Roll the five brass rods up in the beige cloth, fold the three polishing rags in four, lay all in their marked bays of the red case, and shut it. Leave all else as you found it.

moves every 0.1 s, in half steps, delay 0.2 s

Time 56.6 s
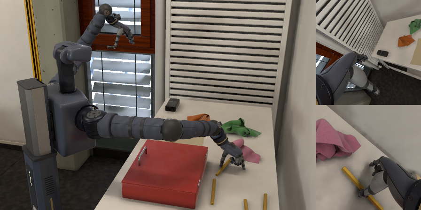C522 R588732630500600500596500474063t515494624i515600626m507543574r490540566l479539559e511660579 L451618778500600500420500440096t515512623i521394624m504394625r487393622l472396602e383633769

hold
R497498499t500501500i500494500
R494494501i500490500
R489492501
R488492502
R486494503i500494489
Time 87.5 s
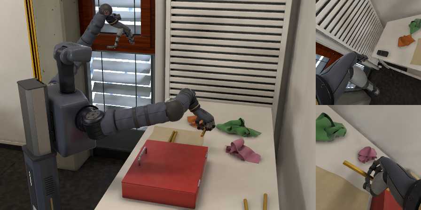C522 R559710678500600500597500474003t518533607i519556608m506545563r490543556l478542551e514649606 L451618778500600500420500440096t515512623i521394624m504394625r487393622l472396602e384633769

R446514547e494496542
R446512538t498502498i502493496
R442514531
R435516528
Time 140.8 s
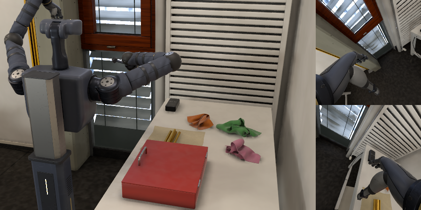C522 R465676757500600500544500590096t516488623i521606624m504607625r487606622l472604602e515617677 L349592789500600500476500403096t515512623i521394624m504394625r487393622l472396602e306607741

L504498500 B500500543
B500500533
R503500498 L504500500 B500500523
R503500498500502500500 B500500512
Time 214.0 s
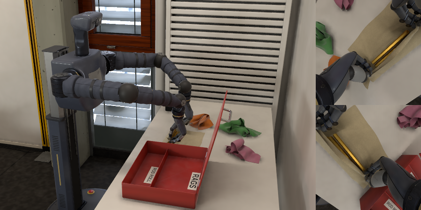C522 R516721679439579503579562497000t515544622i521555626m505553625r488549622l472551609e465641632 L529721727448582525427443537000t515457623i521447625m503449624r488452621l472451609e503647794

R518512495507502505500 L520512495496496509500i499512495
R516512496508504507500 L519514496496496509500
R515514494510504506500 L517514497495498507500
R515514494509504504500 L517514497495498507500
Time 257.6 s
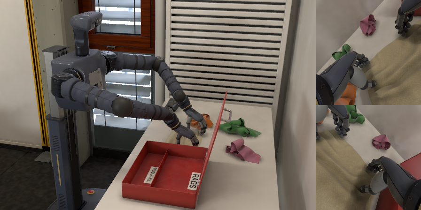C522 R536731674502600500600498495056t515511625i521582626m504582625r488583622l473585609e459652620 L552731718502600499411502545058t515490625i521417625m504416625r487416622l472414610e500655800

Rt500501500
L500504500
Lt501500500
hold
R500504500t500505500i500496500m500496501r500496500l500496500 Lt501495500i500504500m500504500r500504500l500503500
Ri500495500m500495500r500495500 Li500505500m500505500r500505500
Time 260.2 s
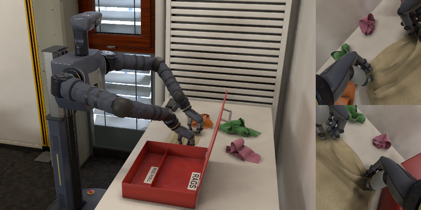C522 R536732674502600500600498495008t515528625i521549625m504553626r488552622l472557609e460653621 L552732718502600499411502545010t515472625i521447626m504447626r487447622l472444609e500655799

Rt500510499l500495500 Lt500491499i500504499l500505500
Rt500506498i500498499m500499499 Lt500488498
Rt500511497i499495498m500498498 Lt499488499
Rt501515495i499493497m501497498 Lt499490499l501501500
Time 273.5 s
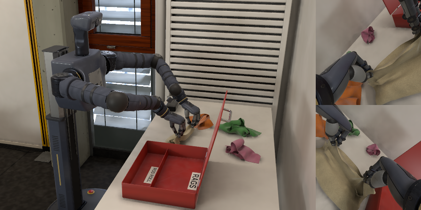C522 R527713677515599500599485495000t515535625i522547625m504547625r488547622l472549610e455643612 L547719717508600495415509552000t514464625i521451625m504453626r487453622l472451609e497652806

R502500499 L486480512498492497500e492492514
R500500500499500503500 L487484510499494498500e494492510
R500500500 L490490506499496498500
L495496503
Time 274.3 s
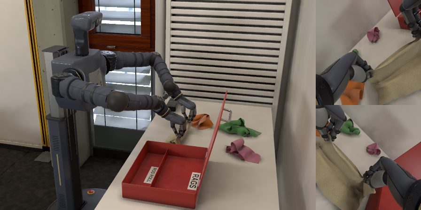C522 R527713677513599500599487495000t515535625i523547625m504547625r488547622l472549610e456642613 L543714721512599494411514544000t514464625i521451625m504453626r487453622l472451609e494650811

hold
R494500501500502496500 L494498501499502498500
R488500502500504493500 L486500503497502495500
R481500504499504489500 L479500507495502491500
R478500506499506487500 L474500508494502490500
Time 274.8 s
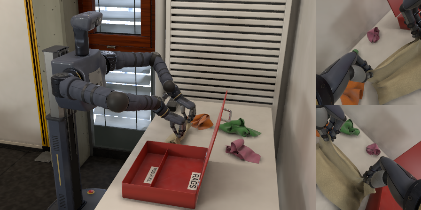C522 R526713677515599500599485494000t515535625i523547625m504547625r488547622l472549610e456643613 L542714721513599493412515545000t514464625i521451625m504453626r487453622l472451609e494650811

R478500506498506485500 L472502507493504488500
R477502504498506485500 L472504507495504487500
R475502505498506485500 L473504509495504487500
R474504508499506487500e504508507 L473504509493504488500
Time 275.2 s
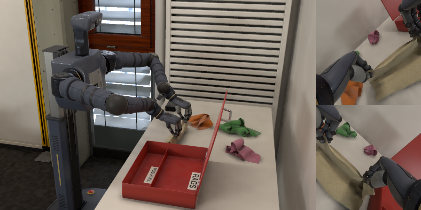C522 R522713678525597498596475491000t515536625i523547625m504547625r488547622l472549610e455646612 L537715723521597488415524546000t514464625i521451625m504453626r487453622l472451609e490653816

R473508513499504487500e520470528 L470508508493502488500
R474510510498504488500e535428554 L472512507493502488500
R474512510498506488500e541412571 L474512510493504488500
R475514505498506488500e538422587 L475512509493504488500
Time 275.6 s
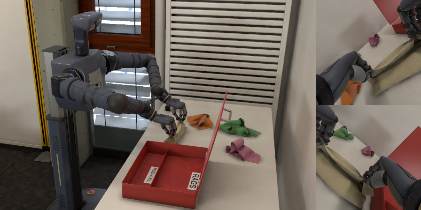C522 R517715680536593496592464487000t515536625i523547625m504547625r488547622l472549610e456645614 L531716724531594483418535546000t514464625i521451625m504453626r487453622l472451609e486656820

R478514501498508488500e531450582 L474514508493502488500
R478516501498508488500e523484568 L475516505491502489500
R479516503498508488500e518504556 L478518506491502489500
R480518505496508489500e516516548 L478518506493502488500
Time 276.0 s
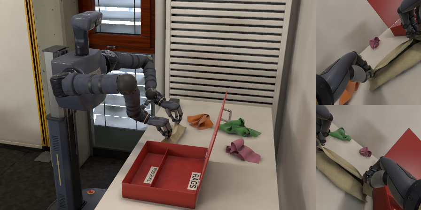C522 R512718681545589492588455483000t515536625i523547625m504547625r488547622l472549610e464630630 L526719726539589477423545545000t514463625i521451625m504453626r487453622l472451609e482659824

R479520507496508489500e514526545 L478518506493502488500
R479522507498508488500e512532541 L481518506494502490500
R481522506498506488500e510530542 L482518505494500490500
R482520505496502489500e509522543 L484516504494500490500
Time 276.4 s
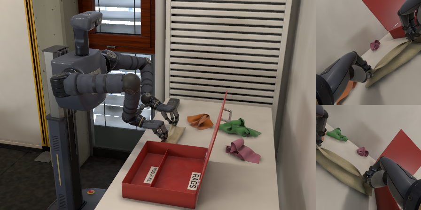C522 R508722682552584488582446480000t515536625i523547625m504547625r488547622l472549610e468632641 L522723727546584472428554544000t514464625i521451625m504453626r487453622l472451609e478663825

R485514506498500492500e504522532 L486512503495500491500
R487510505497502495500 L489508501497500495500
hold
R498502501500500500500 L498502501
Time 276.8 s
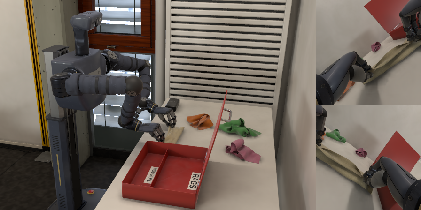C522 R505725683558580485577440479000t515536625i523547625m504547625r488547622l472549610e470638650 L519725728552579468432561541000t514464625i521451625m504453626r487453622l472451609e476666826

L498500501
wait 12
R497502499 L498502501
R496504500 L497504502
R494506501500502500500 L492504502
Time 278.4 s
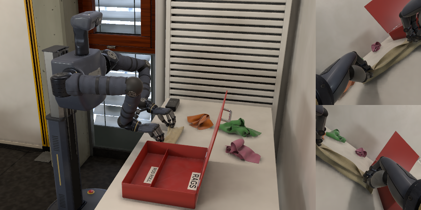C522 R504726683559579485577439479000t515536625i523547625m504547625r488547622l472549610e470639650 L519726728552579468432561541000t514464625i521451625m504453626r487453622l472451609e476666825

R494506501 L489506501
R493506500499502498500 L489506501
R493506500499502498500 L492506502
R494506501500502500500 L494504501
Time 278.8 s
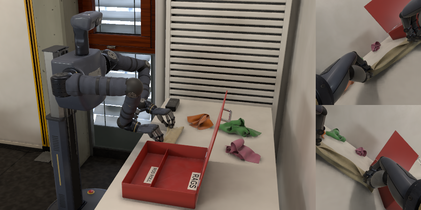C522 R503727684559579484577439478000t515536625i523547625m504547625r488547622l472549610e470641651 L517727728552579468433561541000t514464625i521451625m504453626r487453622l472451609e476667826

R497504502e499512494 L494504501
R497502502500502500500e499512494
Re500504500
hold
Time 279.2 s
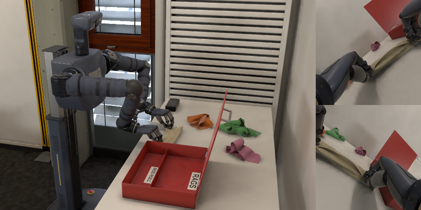C522 R502728684559579483576439478000t515536625i523547625m504547625r488547622l472549610e470643651 L516728728552579468433561541000t514464625i521451625m504453626r487453622l472451609e475668826

hold
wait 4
Rt502517494i497492497
Rt501512496i498497499m500501499r499503500l500504500 Lt502487495i500505498m500500498r500496500l500496500
Rt501503498i499509502m500509500r499510500l499509500 L500500500t501497498i501492501m500491499r500489501l499491500
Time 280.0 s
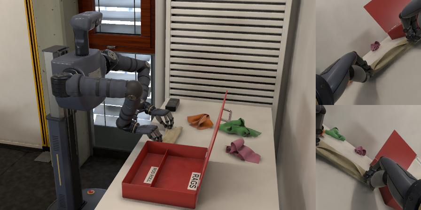C522 R502728684559579483576439477000t515536625i523547625m504547625r488547622l472549610e470644651 L516728728552579468432561541000t514464625i521451625m504453626r487453622l472451609e475668826

Rt501496499i500513500m500516501r500514500l500513500 Lt501504499i500488500m500486500r499486500l500485500
Rt501494500i500513500m500514500 Lt500506500i500487501m500486501r500489500l500490500
Ri500513500m500509500r501507500l500506500 Lt500507500i500486499r500493500l500493500
R502500499i500505500m500502500l500504500 Li500494499m500497500r501497500l501497500
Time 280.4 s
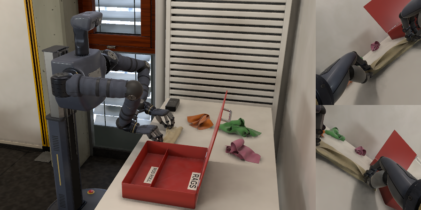C522 R502728684559579483576439477002t515537624i521554627m504554625r487556622l472557609e470644651 L516728728552579468432561541001t515462624i521446627m504446625r487444622l471443609e475668826

Rt500499500 Lt500501500i500499500
hold
Li500502500
hold
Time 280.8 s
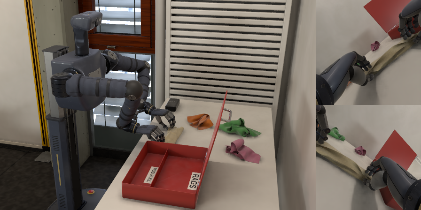C522 R502728684559579483576439477017t515531624i521563626m504562625r488563622l472564610e470644651 L516728728552579468432561541017t515469624i521436626m504437625r488438622l473436609e475668826

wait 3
R496500500 L497500502
R490500503501502502500e500506491 L491498505
R486498503501504502500e499512489 L487498505
R486496503501504502500e499510489 L484496504
R486494503501504502500e499508489 L485494506
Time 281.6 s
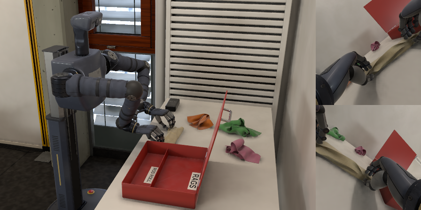C522 R501728684558579482576439476016t515531624i521563626m504562625r488563622l472565610e470644650 L515728729552579468432561541016t515469624i521438625m504437625r488438622l473436609e475668826

R486492503502504503500e498508488 L486492508502500503500
R486492503501506506500e498504485 L486490508503500505500
R488490502502506508500e496506481 L487490505504500507500
R489488501504506507500e495506480 L489488504505502509500
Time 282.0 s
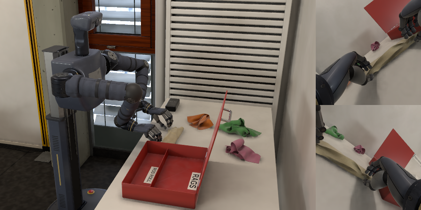C522 R498727685556581481576441473016t515531624i521563626m504562625r488563622l472565610e469646648 L512727730551580469432560542016t515469624i521438625m504437625r488438622l473436609e473666828

R489488501504506507500e495506480 L490488506505502509500
R492488502501504506500e495508480 L491488505504500507500
R496492500500504504500e496508481 L493492504
R497496499 L497494502501500502500
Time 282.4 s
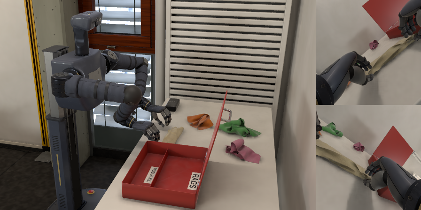C522 R495725685550584481578446468016t515531624i521563626m504562625r488563622l472565610e468647644 L509724732546584471429555544016t515469624i521438625m504437625r488437622l473436609e472663830

hold
hold
hold
R504496500502498503500t500505500i500494500m500495500r500494500l500494500e498496488 L505496497503502505500t500495500i500505500m500505500r500505500l500505500
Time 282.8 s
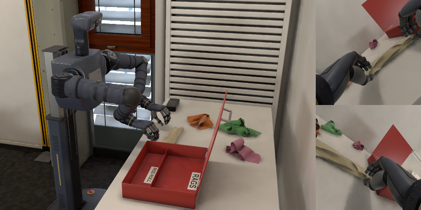C522 R494723685548585480579448467016t515531624i521563626m504562625r488563622l472565610e468649641 L508723732545585472428553545016t515469624i521438625m504437625r488437622l473436609e472662831

R509490500503496510500e494490473 L509492495504504511500
R516486500506494515500m500495499e492480461 L514486492504508516500t500495500i500505500m500505500r500505500l500505500
R523484500507492521500t500503499i500496499m500498499e488476454 L519484489506510522500t501494498i500503499m500502499
R527486499508492523500t501513496i500492497m500496498 L523486487507510524500t502485495i499508497m500504498
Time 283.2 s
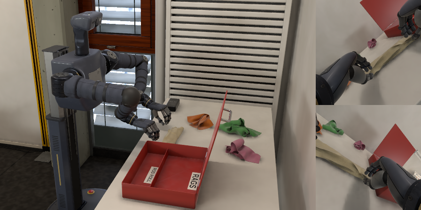C522 R496722685544588482582452468008t515535624i521558626m504558626r488558622l472560610e467648639 L509722732539588473426547548008t515465625i521442626m504442625r488442622l473440609e472660831

R528488500507492521500t500502499i500498499m500499500 L523488484507510524500t500495498i500503499m500501499
R531492501507492521500t501509497i500495498m500498499 L525492483507510524500t501491497i500505498m500503499
R532494500507490521500t502514494i499492497m500497499 L527494482507512524500t502486494i500509497m500504499
R534498499507488521500t502516494 L529498481506512522500t502485494
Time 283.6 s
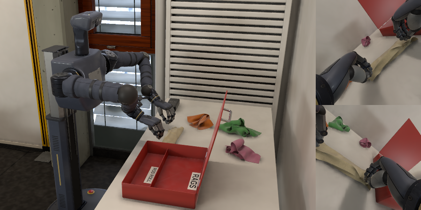C522 R501720686530595490590468471000t515541622i521554624m504555624r488557622l472559610e465641630 L513720729521595476423531556000t516457622i521446624m504445624r488443622l473441609e475655830

R537500500506488519500t502512495 L531500478506512522500t502488495
R539502500505486520500t500492503i500503501m500503502 L533502477507512521500t500509503i499498501m500496502
R542502501504486519500 L534504476506512519500
R535504501503490514500 L529506479504510516500e537474465
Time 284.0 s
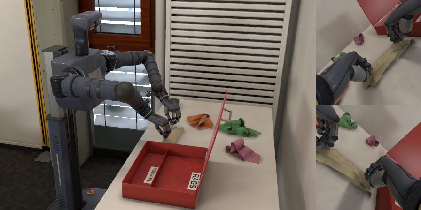C522 R508720686515599496596485478000t515546621i521554625m504553624r488557622l472559610e463636625 L519720724502598479425515564000t515454621i522446625m504447624r488443622l473441609e481651826

R523504500503494510500 L521504484502508512500i500499500e529480470
R512502500503496505500 L509500492
L502500499501500502500
hold
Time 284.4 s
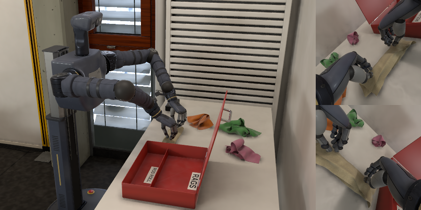C522 R515721686505600500599495484003t515538624i521556625m504556625r488557622l472559610e462635624 L525721720490598483428505570004t515462624i521444625m504443625r488443622l473441609e489647818

hold
R500504500e500508500 L500502500
R500506500e498522492 L500504500
R500508500e498526492 L499508498
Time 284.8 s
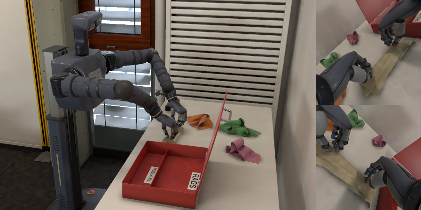C522 R515721686505600500599495485003t515538624i521556625m504556625r488557622l472559610e462635624 L525721720490598483428505569004t515463624i521444625m504443625r488443622l473441609e490646818

R502512499e499524494 L499510498
R500514500 L498512501
R500512500 L500512500
R500512500 L500512500
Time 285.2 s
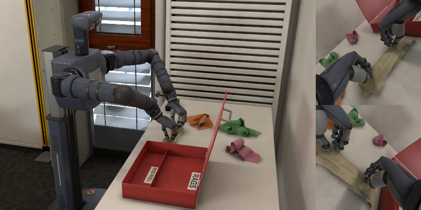C522 R515723686505600500599495485003t515538624i521556625m504556625r488557622l472559610e462639623 L525723720490598483428505569004t515463624i521444625m504443625r488443622l473441609e490647817

R502512499 L500510500
R500510500 L500508500
R497510499 L500506500
Rt500497501
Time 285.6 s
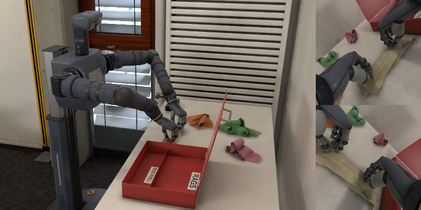C522 R515726686505600500599495485002t515539624i521556625m504556625r488557622l472559610e462641623 L525725720490598483428505569004t515463624i521444625m504443625r488443622l473441609e490648817

hold
R498504501t500495502
hold
Rt500494502
Rt500494502
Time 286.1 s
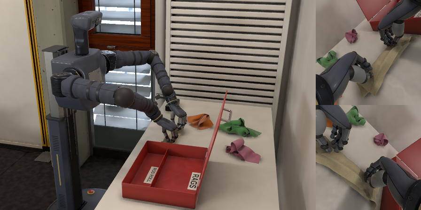C522 R515726686505600500599495485001t515540623i521556625m504556625r488557622l472559610e462642623 L525726720490598483428505569004t515463624i521444625m504443625r488443622l473441609e490649816

hold
R497500502 L500498500
R497492502 L499488503501498497500
R497482502500502500500t500495501 L501480506502496496500
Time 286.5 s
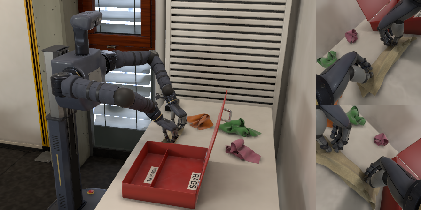C522 R515726686505600500599495485003t515538625i521556625m504556625r488557622l472559610e462642623 L525726720490598483428505569004t515463624i521444625m504443625r488443622l473441609e490649817

R499474503t500496500 L502476508502496496500
R501474502500502500500t500501499 L502476508501496495500
R500484500t500503499 L501484506
Rt500504499
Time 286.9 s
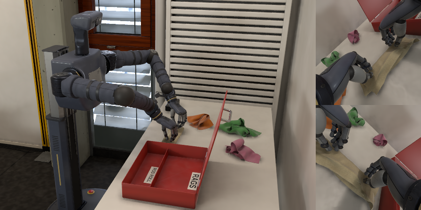C522 R515723687505600500599495484008t515533626i521556625m504556625r488557622l472559610e462640623 L525722721493598484427506568004t515463624i521444625m504443625r488443622l473441609e489648818

hold
hold
hold
R501496506500502500500t500496500i500504500m500505500r500504500l500504500 L505494509501496497500t500505500i500495500m500496500r500495500l500495500
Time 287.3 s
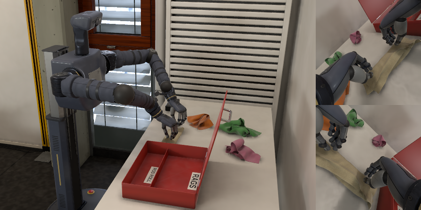C522 R515721687505600500598495483004t515537624i521556625m504556625r488557622l472559610e462639623 L525720722494599484426507567004t515463624i521444625m504443625r488443622l473441609e488647819

R502492512500504500500t500488500i500512500m500513500r500509499l499512500 L512486521501494497500t500513500i500487500m500487500r500491500l500489500
R502490520500506500500t500480500i500520500m500520500r500519500l500518500 L517478534501492495500r500491500l500491500
R501490527499508503500t500474500i500524500m500523500r500523500l500522500 L523472544502488492500r500491500l500492500
R502492529499508503500t500472500i500527500m500524500r500527501l501525497 L526472550501486490500l500496500
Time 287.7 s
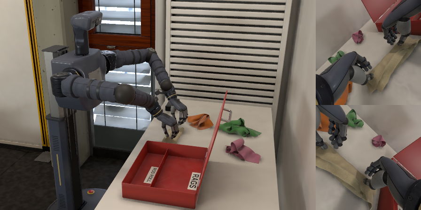C522 R515720689505600500598495481018t515531624i521563625m504564625r488562621l472566610e462639624 L527718725497599484424508565019t515470624i521436625m504436625r488437622l472434610e487647821

R502496529501506502500t500479500i500520500m500520500r500520500l500519497 L528474549501488490500
R503498530500508500500r500514499l501511497 L527476547504486491500
R502500531500508500500 L527478547504484491500
R503504533501508502500l500501499 L528480549504484491500
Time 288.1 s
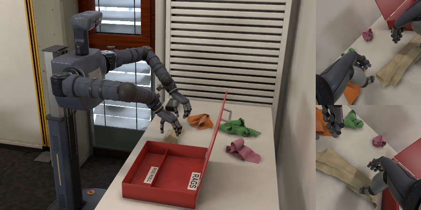C522 R516719695503600500597497476077t515501625i521593626m504592626r488592622l472594607e465639630 L533712736505599486419513557030t515475624i521431625m504431625r488430622l472429610e481645827

R503508533501508502500e510524533 L528482549507484492500
R504508528500508500500l500501500e507532524 L523488540506486494500e487494510
R504506519500506500500l500501500e504532519 L518492527504490495500
R500504509 L510494513502494496500
